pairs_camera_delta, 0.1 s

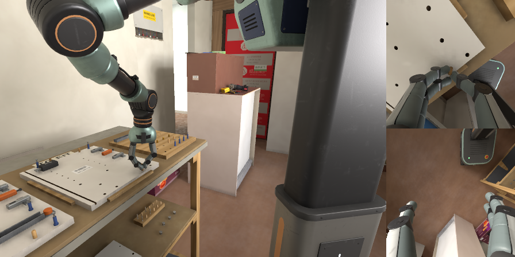R 602 -158 916, 0 96 29, -99 5 -15, 126, tips 0 -75 146, 12 74 147, -12 74 147. L -179 126 741, -9 94 34, 95 -2 30, 0, tips 0 8 146, 12 -9 147, -12 -5 145. Base. Camera 393, 0 -96 -29

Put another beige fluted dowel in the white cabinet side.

R: position x=+0 y=+0 z=+0 | L: position x=+0 y=+1 z=+0 grip=+1 thumb thumb_x=+0 thumb_y=-4 thumb_z=-2 index index_x=+0 index_y=+7 index_z=-3 middle middle_x=+0 middle_y=+0 middle_z=+0 | base forward=+0 left=+0 turn_left=+0.0
